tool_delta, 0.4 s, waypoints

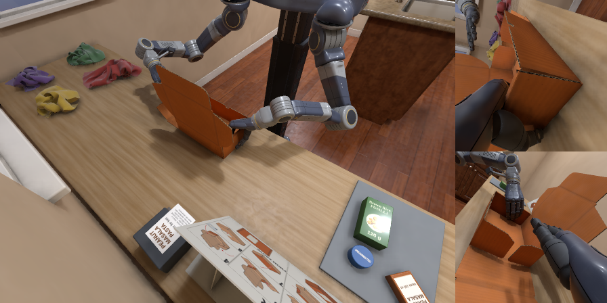R -249 555 751, 26 90 -34, 50 -43 -75, 28, tips 55 104 74, 26 141 100, 4 154 102, -17 145 98, -40 123 85. L 10 619 522, -37 86 -35, 76 7 -64, 15, tips 15 -29 125, 21 -61 125, 4 -57 125, -13 -56 122, -27 -58 110. Base. Camera 638, -2 79 61, 100 2 0

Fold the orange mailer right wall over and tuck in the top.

R488481484502494505499t500500500i501502497m500499501r500500500l499499500 L502503508498500500485t500496500i500506500m500506500r500504500l500504500 B500500500
